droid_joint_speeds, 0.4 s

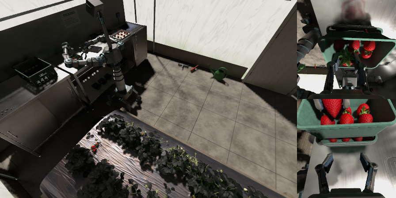R joints 103 16 -93 93 -73 44 -17, 499 156 219, 2 70 -71, 100 -4 0, 76. L joints 121 59 -95 101 118 -90 133, 482 257 299, -1 -31 -95, 100 -3 0, 38. Torso joints 248. Base. Camera -1263 1242 1360, 32 -57 -76, -87 -49 -1

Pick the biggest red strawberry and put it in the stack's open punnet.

[-0.03, -0.01, -0.02, -0.01, -0.03, -0.03, 0.00, 0.21, -0.02, 0.01, -0.01, 0.02, -0.02, 0.03, 0.00, 0.61, 0.000, 0.000, 0.000, 0.000]
